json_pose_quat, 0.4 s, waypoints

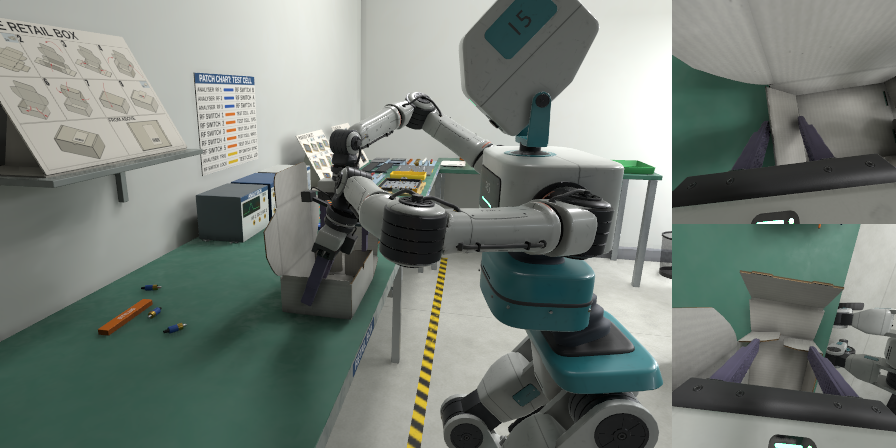R 466 -128 88, 1 0 -100, -99 15 -1, 90. L 515 89 46, 36 -7 -93, -15 -99 2, 52. Base. Camera 351 1033 461, 11 -96 -26, -99 -12 -1
{"right": {"position": [0.466, -0.128, 0.088], "rotation": [0.003, -0.654, 0.757, -0.001], "gripper": 0.090}, "left": {"position": [0.515, 0.089, 0.046], "rotation": [0.023, 0.980, -0.073, 0.183], "gripper": 0.052}, "base": [0.000, 0.000, 0.000]}

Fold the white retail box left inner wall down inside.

{"right": {"position": [0.467, -0.128, 0.081], "rotation": [0.000, -0.654, 0.757, 0.002]}, "left": {"position": [0.540, 0.095, 0.031], "rotation": [0.033, 0.931, -0.069, 0.358]}}
